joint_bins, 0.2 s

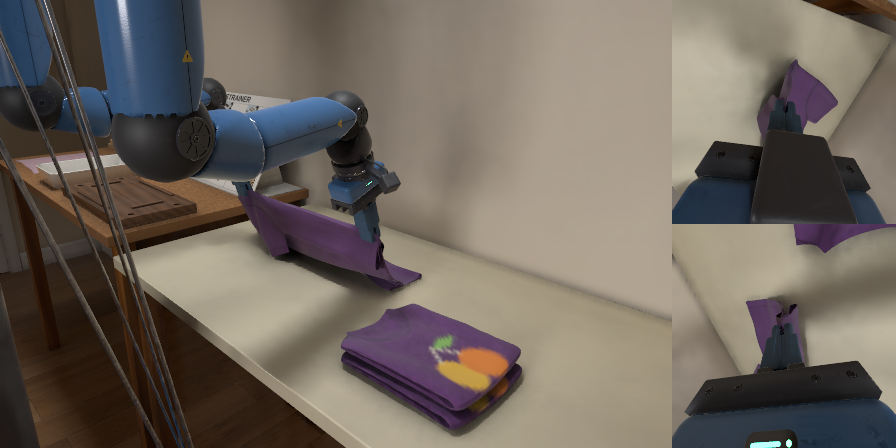R joints -9 -7 102 -3 -75 -80, 462 -166 894, 34 0 -94, -94 1 -34, 4. L joints 0 -7 102 1 -74 89, 466 215 895, 34 -1 -94, 94 -1 34, 4. Torso joints 817. Base. Camera -163 -684 1199, 68 65 -34, 70 -72 1

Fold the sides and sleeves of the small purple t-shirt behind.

127 123 128 127 134 130 9 128 123 127 128 134 128 12 128 128 128 128
